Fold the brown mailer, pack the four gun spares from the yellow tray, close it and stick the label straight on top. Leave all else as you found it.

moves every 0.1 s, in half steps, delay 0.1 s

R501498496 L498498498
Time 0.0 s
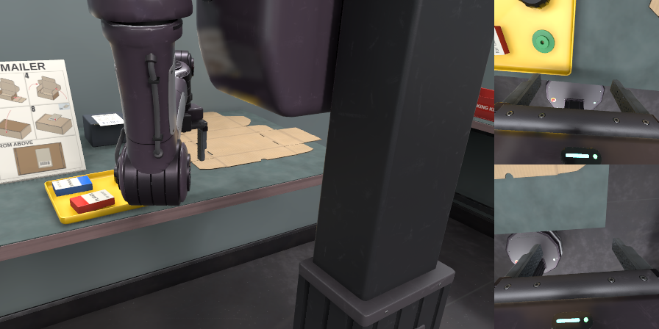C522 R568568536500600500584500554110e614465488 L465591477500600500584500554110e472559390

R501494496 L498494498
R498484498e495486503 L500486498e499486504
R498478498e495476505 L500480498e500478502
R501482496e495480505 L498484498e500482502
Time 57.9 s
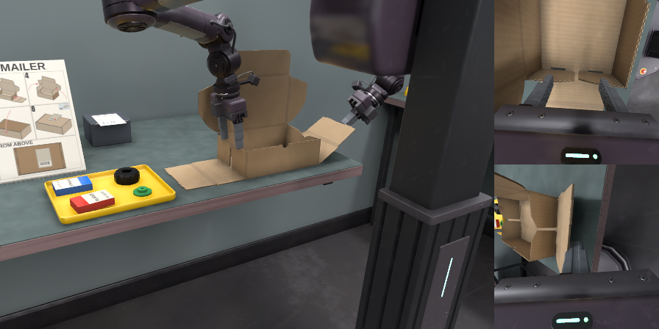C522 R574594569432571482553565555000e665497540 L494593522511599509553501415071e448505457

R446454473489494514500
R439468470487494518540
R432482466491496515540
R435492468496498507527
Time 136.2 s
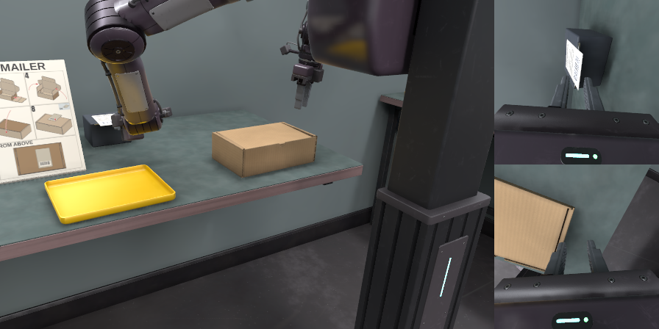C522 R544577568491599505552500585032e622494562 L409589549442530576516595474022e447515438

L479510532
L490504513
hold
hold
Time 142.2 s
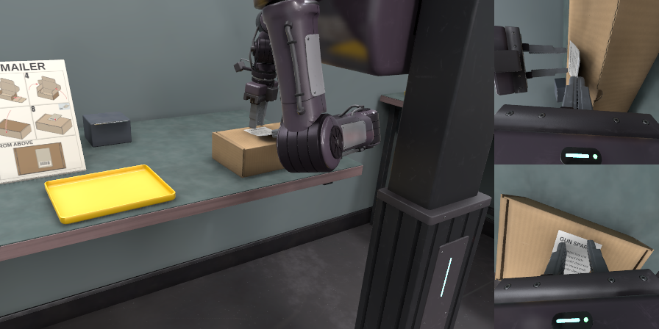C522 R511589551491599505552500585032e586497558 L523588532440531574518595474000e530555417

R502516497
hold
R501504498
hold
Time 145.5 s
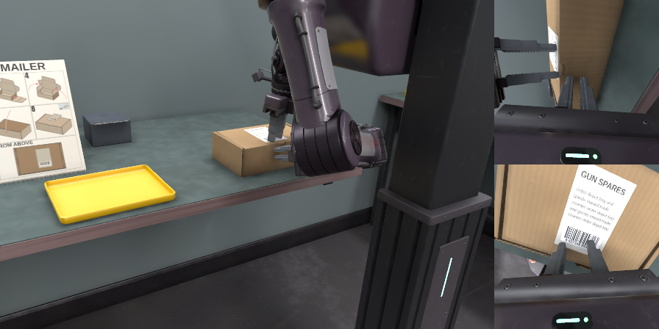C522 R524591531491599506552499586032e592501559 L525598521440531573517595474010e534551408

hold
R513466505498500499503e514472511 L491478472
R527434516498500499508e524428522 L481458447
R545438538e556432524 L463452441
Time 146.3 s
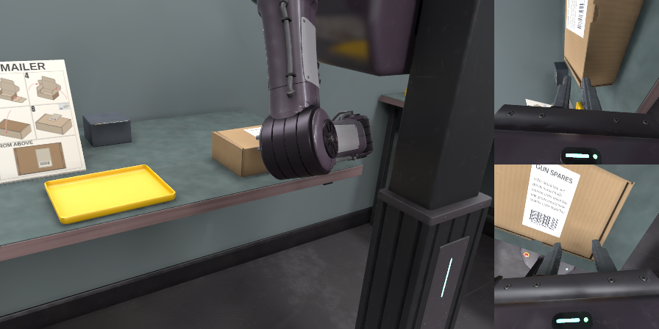C522 R540579544491599506552500586054e609488564 L510585506440531574517595474024e522547392

R577480562500500500506 L416468473502500501529
R577478562 L413472478
R571480556 L418476481
R544488536 L449484488
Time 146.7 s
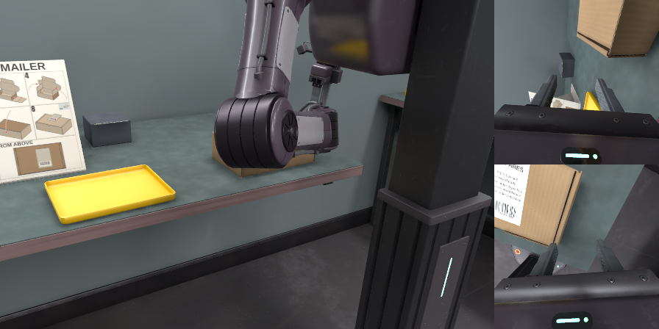C522 R557574558490599505552500586060e631484561 L492579501440531574517595474060e507541384

R514496511
hold
hold
hold
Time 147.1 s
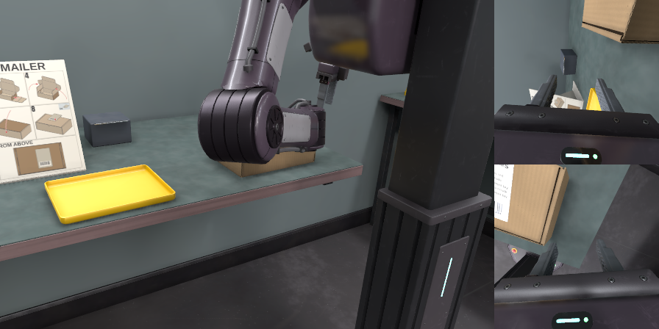C522 R561574562491599505552500586060e637483559 L487577500440531574517595474060e502538383

hold
L499500497
hold
hold
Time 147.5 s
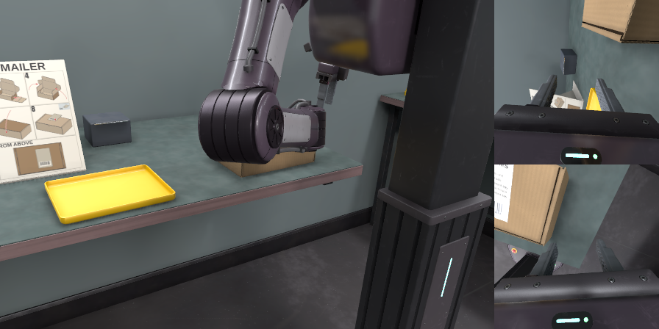C522 R561574562491599506552500586060e637483559 L487577500440531574517595474060e502538383

hold
hold
hold
hold
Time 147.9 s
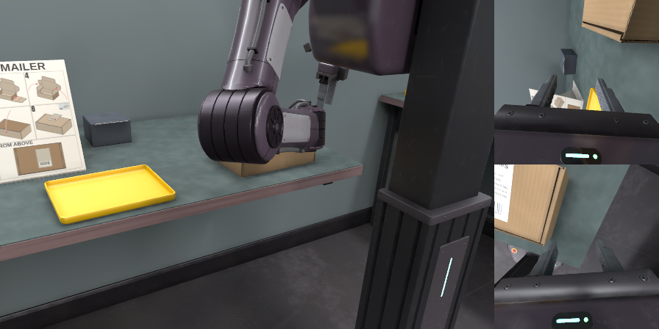C522 R561574562491599506552500586060e637483559 L487577500440531574517595474060e502538383

done
